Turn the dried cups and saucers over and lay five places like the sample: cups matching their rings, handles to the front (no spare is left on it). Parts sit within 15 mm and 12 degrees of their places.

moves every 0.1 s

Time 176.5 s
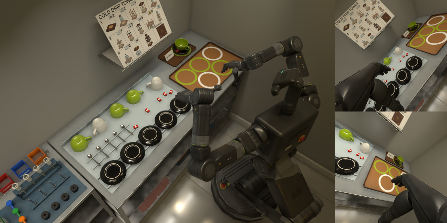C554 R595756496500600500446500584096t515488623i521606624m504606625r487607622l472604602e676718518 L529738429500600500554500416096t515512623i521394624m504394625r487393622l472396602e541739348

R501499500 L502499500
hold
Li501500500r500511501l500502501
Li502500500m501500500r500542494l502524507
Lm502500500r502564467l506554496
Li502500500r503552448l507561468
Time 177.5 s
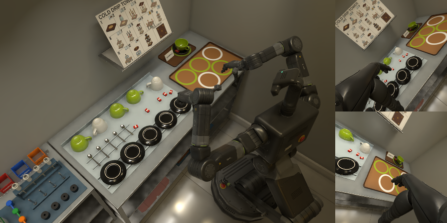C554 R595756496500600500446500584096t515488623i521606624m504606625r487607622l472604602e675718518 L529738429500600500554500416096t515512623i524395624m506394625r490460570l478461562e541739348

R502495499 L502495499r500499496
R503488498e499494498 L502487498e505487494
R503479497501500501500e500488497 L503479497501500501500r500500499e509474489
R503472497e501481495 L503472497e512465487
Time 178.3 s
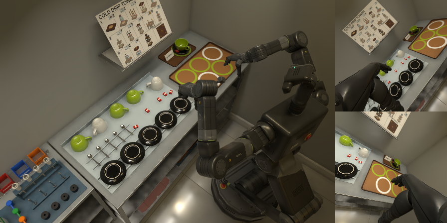C554 R596741495500600501446499584096t515488623i521606624m504606625r487607622l472604602e677707515 L530723428500600501554501416096t515512623i524395624m506394625r490460567l479461559e548718342

R500481501e501482496 L500479502e506470495
R500484502e501483497 L500483502500500500500e504474495
R501492502499500500500e500490499 Le502483496
R501499502 L501498502
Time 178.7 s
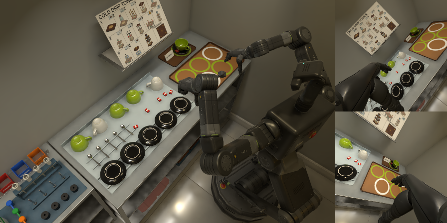C554 R596734496500600500446500584096t515488623i521606624m504606625r487607622l472604602e677700514 L530716428500600501554501416096t515512623i524395624m506394625r490460567l479461559e550707340

hold
L501499501500500500500
L501497500
Li500502501
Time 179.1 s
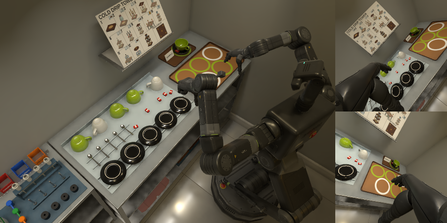C554 R595735496500600500446500584096t515488623i521606624m504606625r487607622l472604602e677701514 L529717429500600500554500416096t515512623i524395624m506394625r490460567l479461559e550707340

L503503504499505501500t500494501i500509501m500506500
L504512509497512502500t500489501i500514501m500512500
L504519513496517503500t500489501i500512500m500512500
L504520514497518503500t500487500i500510499m500512500
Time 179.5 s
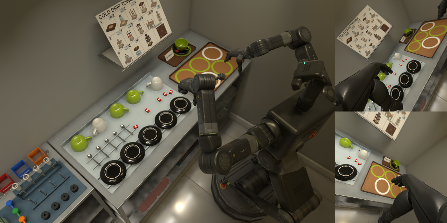C554 R596735496500600500446500584096t515488623i521606624m504606625r487607622l472604602e678701514 L530722431497600497541498409081t515502624i524408626m506404625r490460567l479461559e548708342

L504520515497519503500t500487500i500511500m500512500
L504519514497519503500t500487500i500505500m500512500
L505519514497518503500t500494500i500506500m500505500
L505519514497518503500t500496500m500504500
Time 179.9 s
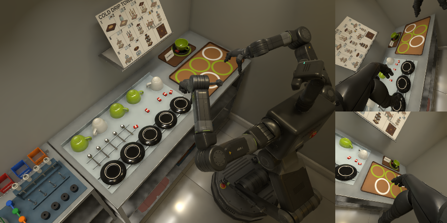C554 R595735496500600500446500584096t515488623i521606624m504606625r487607622l472604602e678701514 L531730437492599494515495401056t515489624i524417625m506417625r490460567l479461559e545709345

L505520513497519503500t500493500i500505500m500503500r500500499l500500499
R501499500 L504520513497519503500t500499500i500501500m500502500l500499500
L504519513497518503500t500495500i500503500m500503500
L504519514497518503500t500502500i500499500m501500500l500500501
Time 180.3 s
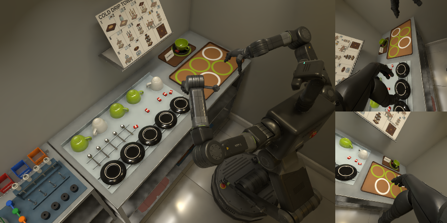C554 R595735496500600500446500584096t515488623i521606624m504606625r487607622l472604602e677701514 L532739443485599491488490401050t515485624i524421625m506420625r490460566l479460559e543708350

L505519513497518503500
L505520513497519503500m500499500
L505520513497518503500
L505519513497518503500
